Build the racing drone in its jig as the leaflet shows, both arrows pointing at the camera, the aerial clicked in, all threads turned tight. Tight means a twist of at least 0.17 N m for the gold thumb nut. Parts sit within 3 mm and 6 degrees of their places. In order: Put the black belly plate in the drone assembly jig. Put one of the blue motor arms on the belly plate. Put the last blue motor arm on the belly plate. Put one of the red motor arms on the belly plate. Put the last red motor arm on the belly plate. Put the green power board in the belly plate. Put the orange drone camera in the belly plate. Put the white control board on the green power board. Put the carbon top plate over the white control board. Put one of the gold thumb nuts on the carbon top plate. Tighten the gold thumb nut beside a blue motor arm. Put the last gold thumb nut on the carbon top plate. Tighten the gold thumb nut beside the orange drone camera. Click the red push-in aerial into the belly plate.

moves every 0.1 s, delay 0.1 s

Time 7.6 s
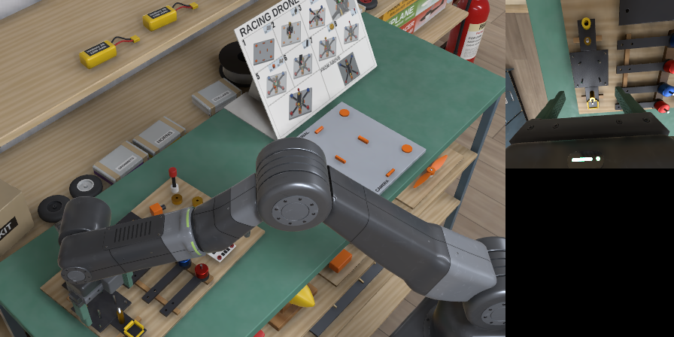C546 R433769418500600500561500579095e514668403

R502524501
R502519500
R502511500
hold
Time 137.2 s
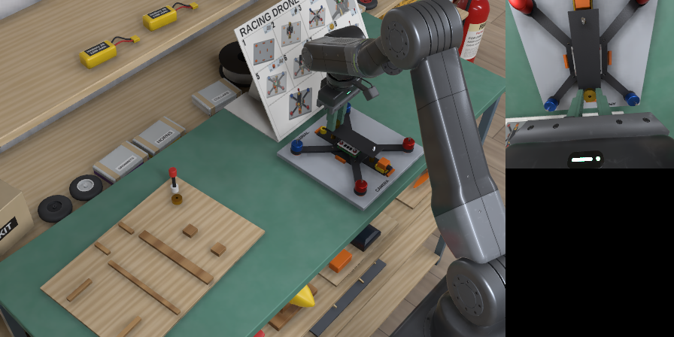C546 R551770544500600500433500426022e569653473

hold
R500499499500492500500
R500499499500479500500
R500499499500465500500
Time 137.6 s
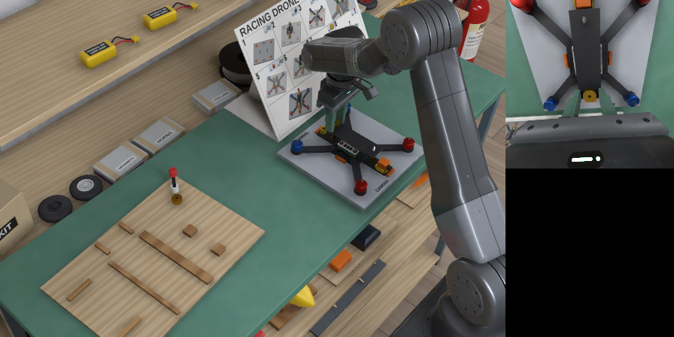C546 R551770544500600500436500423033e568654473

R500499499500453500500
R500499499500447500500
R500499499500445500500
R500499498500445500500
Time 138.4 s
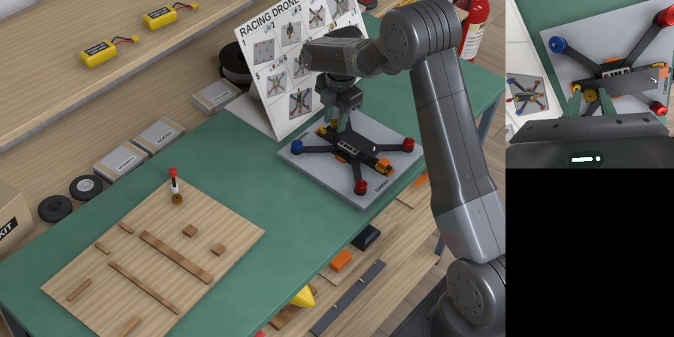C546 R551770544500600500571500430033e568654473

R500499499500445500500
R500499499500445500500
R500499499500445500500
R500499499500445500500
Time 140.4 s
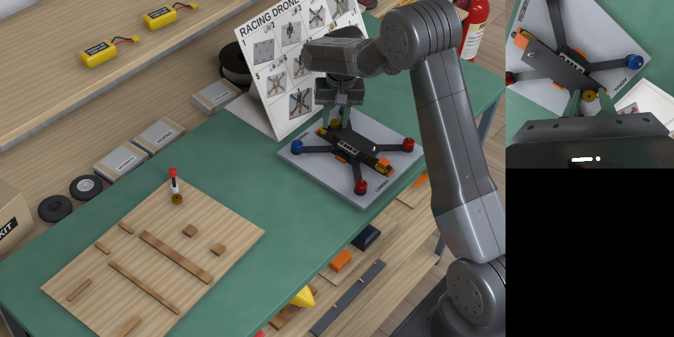C546 R551770544500600500400500497033e568654473

hold
hold
R500499499500500500467
hold
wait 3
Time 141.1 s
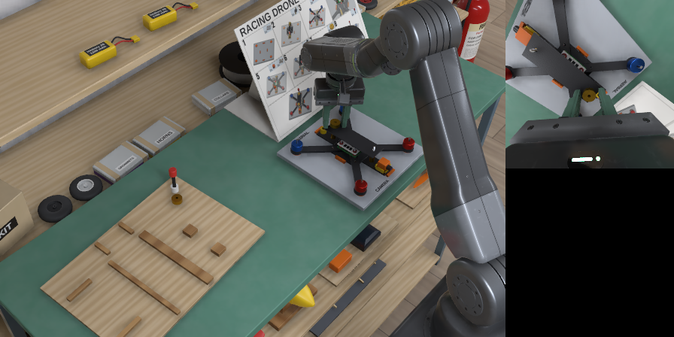C546 R551770544500600500400500494033e568654473

hold
hold
hold
R500499499500508500500
R500499499500521500500
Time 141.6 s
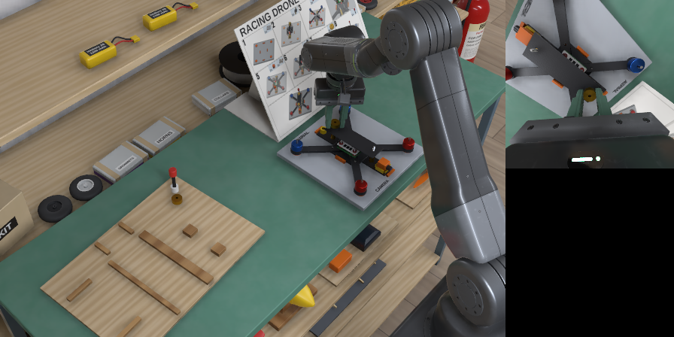C546 R551770544500600500400500496022e568654473

R500499498500535500500
R500499498500547500500
R500499499500553499500
R500499499500555499500
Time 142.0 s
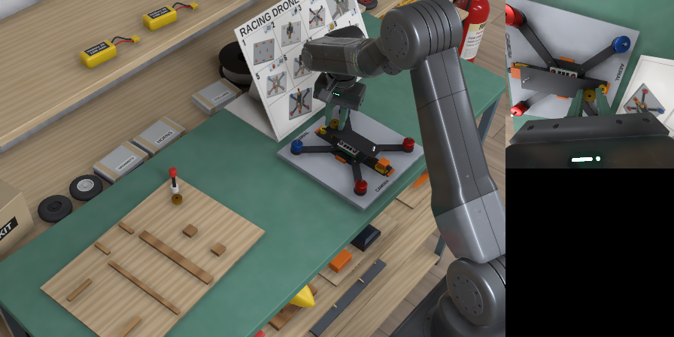C546 R551770544500600500414500551022e568654473

R500499499500555500500
R500499499500555500500
R500499499500556500500
R499499499500556500500
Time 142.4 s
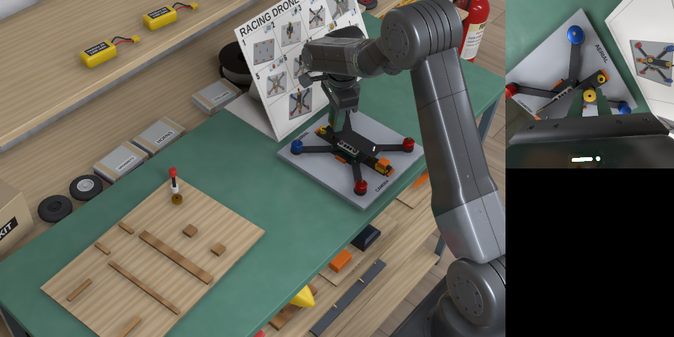C546 R551770543500600500479500598022e568654473

R499499500500555500500
R499500500500555500500
R500500500500555500500
R500500500500555500500
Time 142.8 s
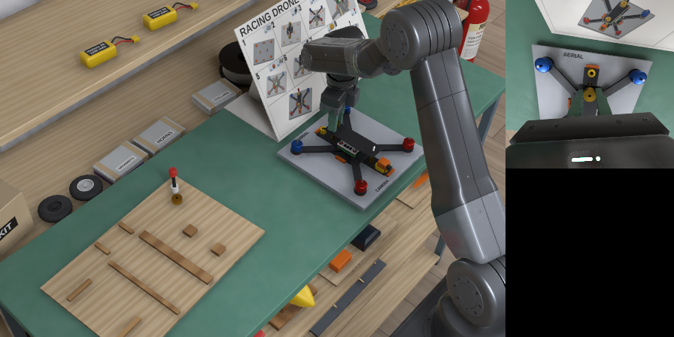C546 R551770543500600500559500581022e568654473

R500500500500556500500
R500500500500556500500
R500500500500555500500
R500500500500555500500
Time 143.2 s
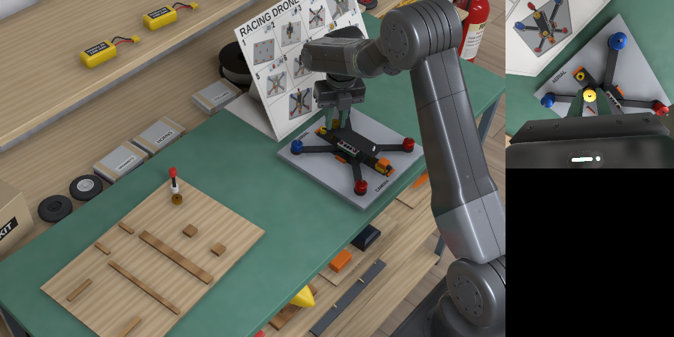C546 R551770543500600499599500511022e568654473

R500500500500556500500
R500500500500556500500
R500500500500555500500
R501500500500555500500
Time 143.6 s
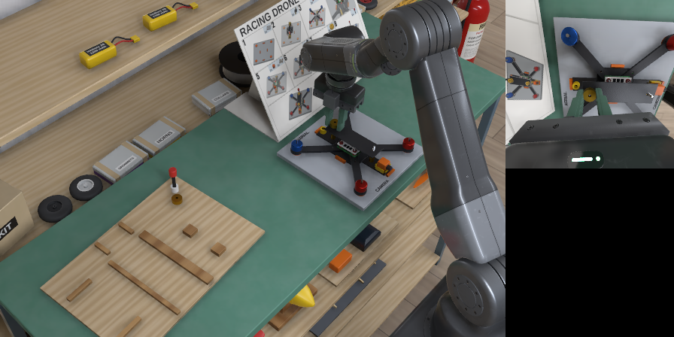C546 R551770543500600499575499434022e568654473

R501500500501555500500
R501500500501556500500
R500500499500556500500
R500500499500555500500
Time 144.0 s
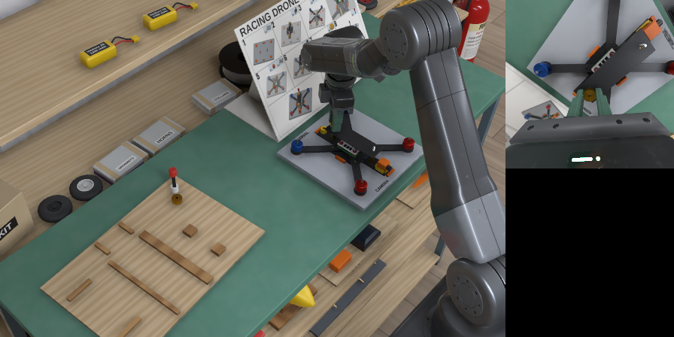C546 R551770544500600500501500400022e568654473

R500500499500550500500
R500500499500542500500
R500500499500528500511
R500500498500512500500
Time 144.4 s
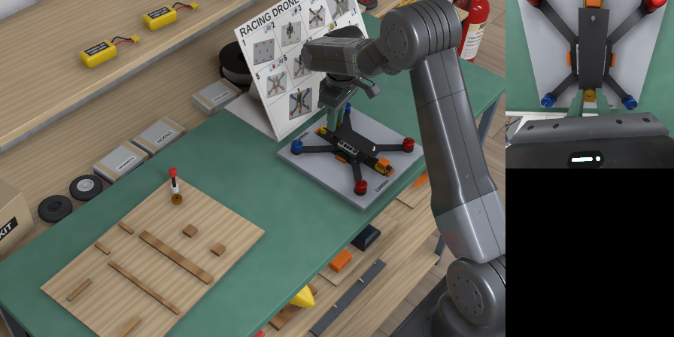C546 R551770544500600500438500422022e568654473

R500500498500503500500
hold
R500499499500492500500
R501498499500479500500
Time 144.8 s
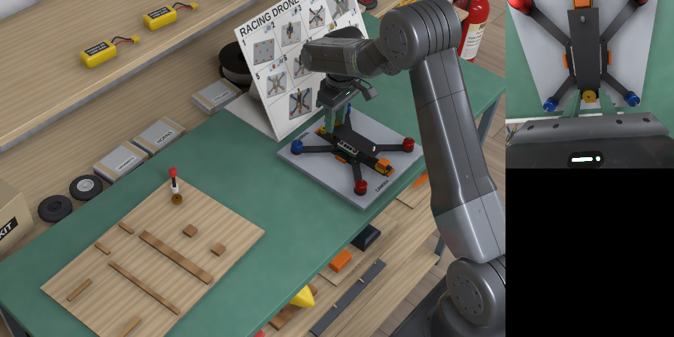C546 R551770544500600499434500425033e568654473

R501499499500465500500
R500499499500453500500
R500499499500447501500
R500499499500445501500
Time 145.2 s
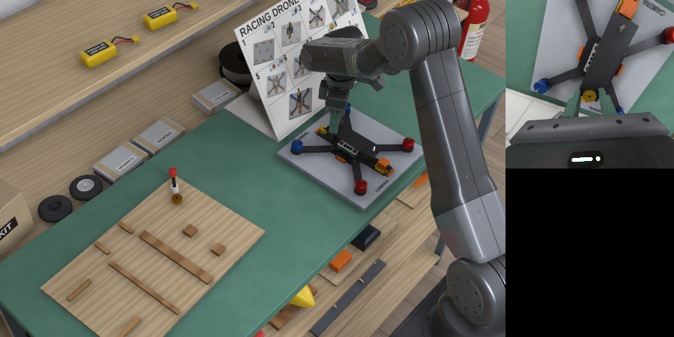C546 R551770544500600499486499401033e568654473

R501499499500445500500
R500499499500445500500
R500499499500445500500
R500499499500444500500
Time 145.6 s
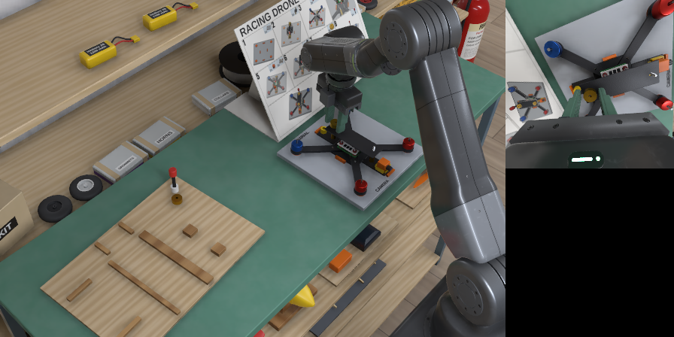C546 R551770544500600499563499423033e568654473

R500499498500444500500
R500499499500445501500
R500499499500445501500
R501499499500445500500
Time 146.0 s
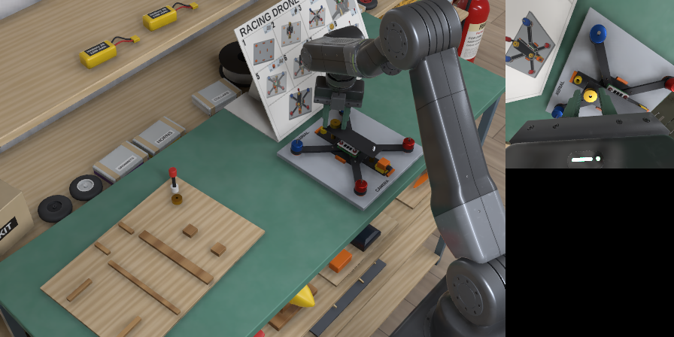C546 R551770544500600499600500495033e568654473

R500499499500445500500
R500499499500445500500
R500500499501445500500
R500499498501444500500
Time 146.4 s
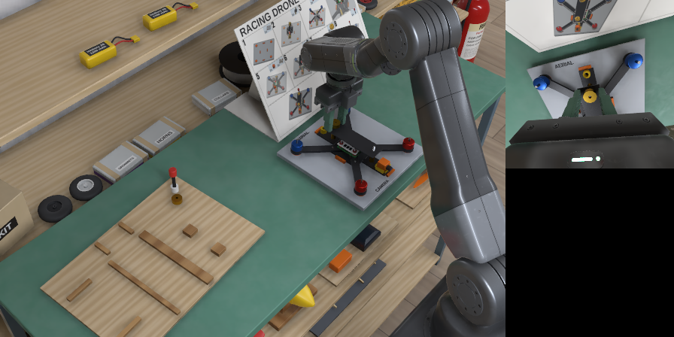C546 R551770544500600499571500570033e568654473

R500499498500444500500
R500499499500445500500
R501500499500445500500
R501499499500445500500
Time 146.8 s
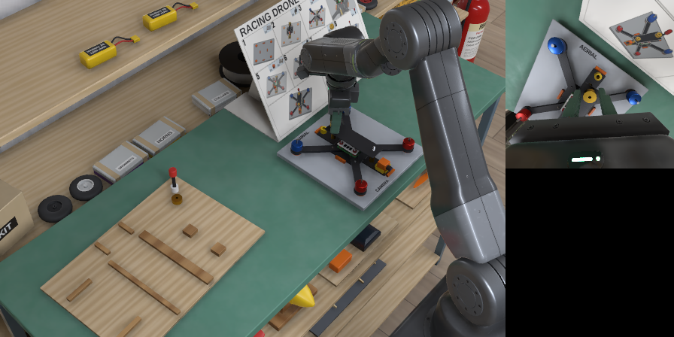C546 R551770544500600500496500600033e568654473

R500499499500445500500
R500499499500445500500
R500499499500445500500
R500499499500444500500
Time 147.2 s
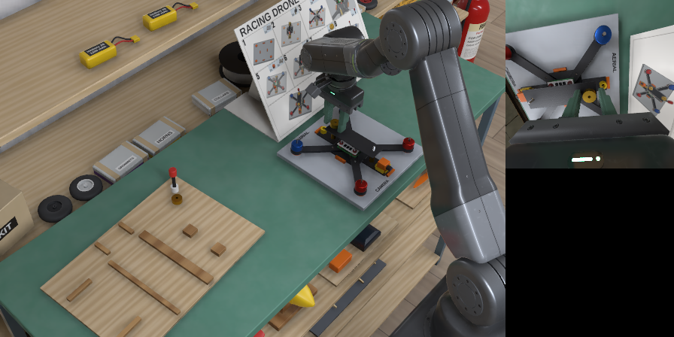C546 R551770544500600500423501564033e568654473

R500499499500449501500
R500499499500459501500
R501499499501473500500
R500499499501487500500
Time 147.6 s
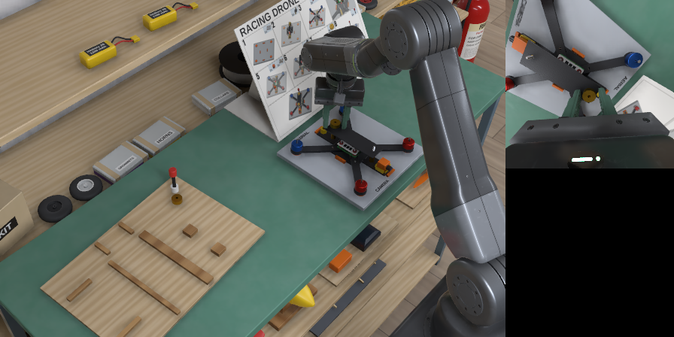C546 R551770544500600500400500501033e568654473

hold
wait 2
R501499498500500500467
hold
R500499499
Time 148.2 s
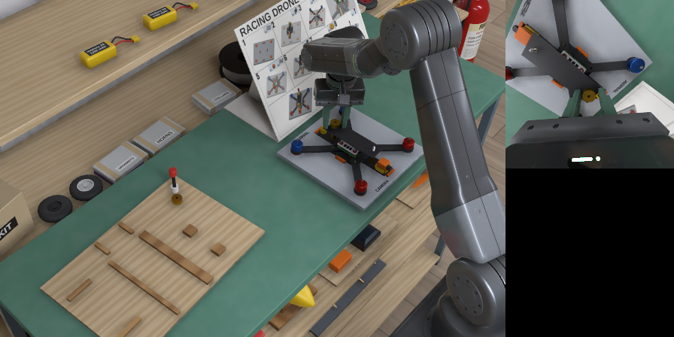C546 R551770544500600500400500494033e568654473

hold
hold
hold
R500499499500508500500
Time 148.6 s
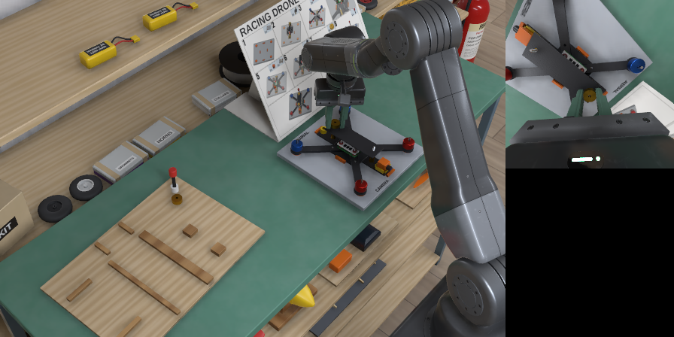C546 R551770544500600500400500494022e568654473

R500499499500521500500
R500499499500535500500
R500499499500547499500
R500499499500553499500
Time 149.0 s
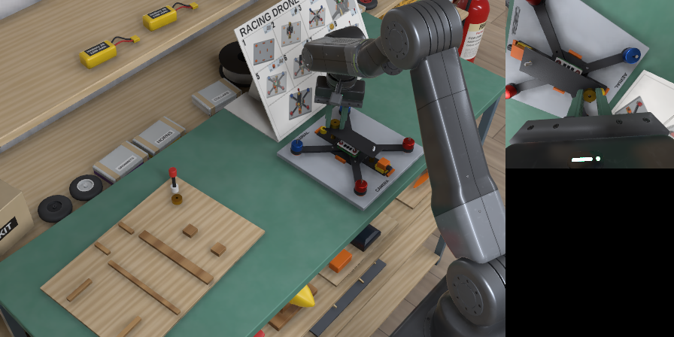C546 R551770544499600500403499524022e569654473

R500500499500555500500
R500500499500555500500
R499500499500555500500
R499500499499556500500
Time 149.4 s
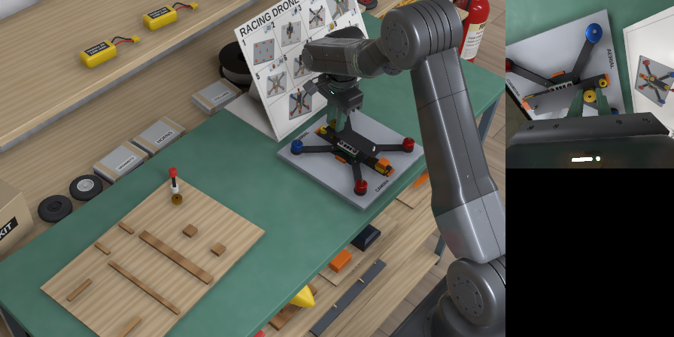C546 R551770544500600500450500587022e568654473

R499500499499556500500
R499500499500555500500
R499500499500555500500
R499500499500555500500
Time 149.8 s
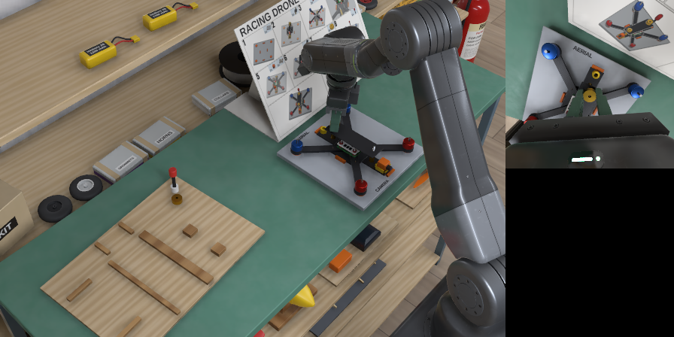C546 R551770544500600500531500595022e568654473

R500500499500556500500
R500500499500556500500
R500500499500555500500
R499500499500555500500
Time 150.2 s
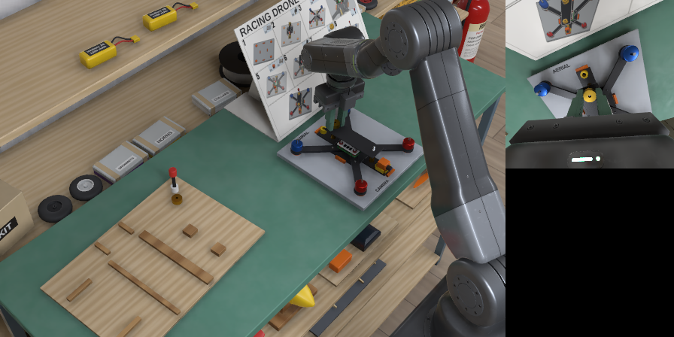C546 R551770543500600500591500541022e568654473

R499500499500556500500
R500500499500555500500
R500500499500555500500
R500500499500556500500
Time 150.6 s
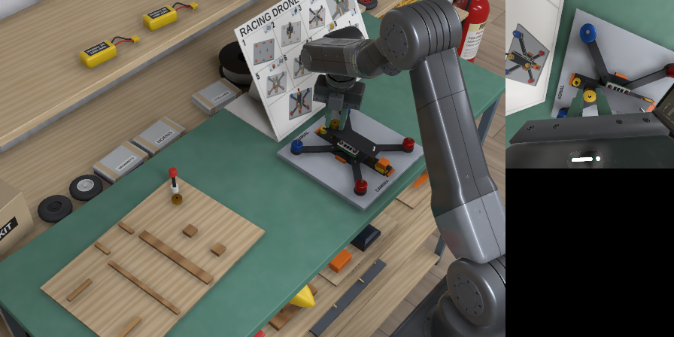C546 R551770543500600500592500460022e568654473

R500500499500556500500
R500500499500555500500
R500500499500555500500
R500500499500555500500
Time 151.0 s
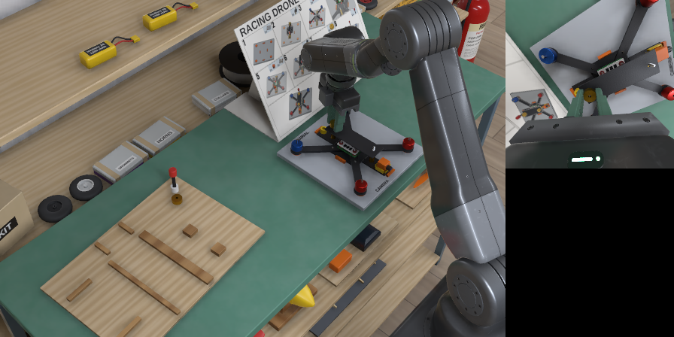C546 R551770544500600500532499405022e568654473

R500500499500556500500
R500500499500551500500
R500500499500541500500
R500500499500528500511
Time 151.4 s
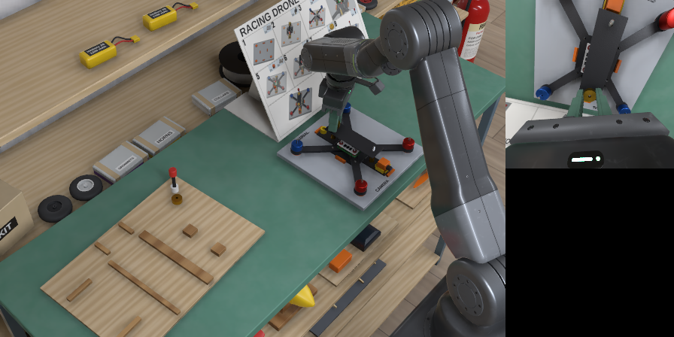C546 R551770544500600500454500411022e568654473

R500500499500513500500
hold
hold
R500499499500492500500
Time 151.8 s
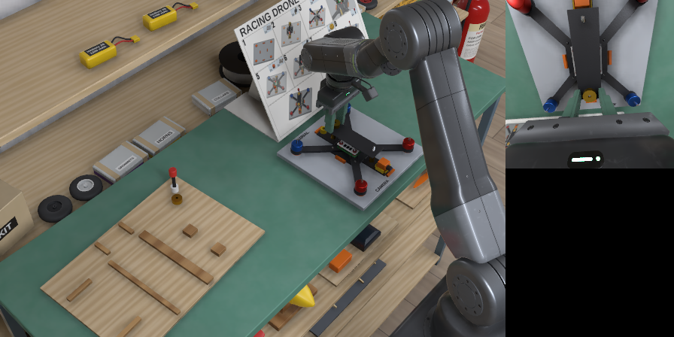C546 R551771544500600499433499426033e568654473

R500499499500479500500
R500499499500465500500
R500499499500453500500
R501499498500447500500
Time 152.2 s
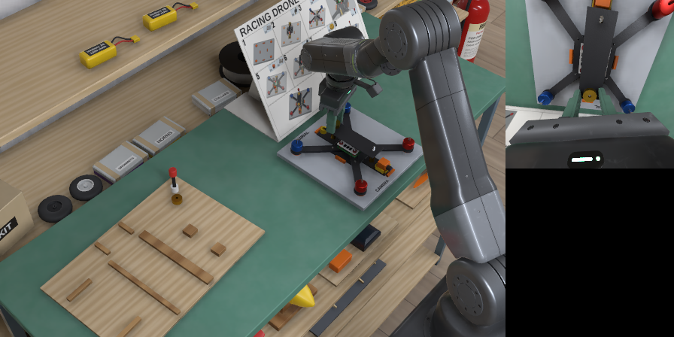C546 R551771544500600499457499410033e568654473

R501499498500445500500
R500499499500445501500
R500499499500445501500
R500499499500445500500
